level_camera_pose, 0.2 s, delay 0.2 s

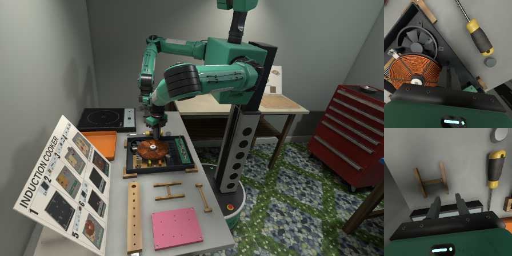R -217 585 1132, 0 100 0, 25 0 -97, 38. L -116 595 896, 1 100 0, 57 0 82, 8. Base. Camera 661, 6 50 86, 99 -12 0
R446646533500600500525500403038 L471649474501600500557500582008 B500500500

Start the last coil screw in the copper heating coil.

L471649474500600499600500510000
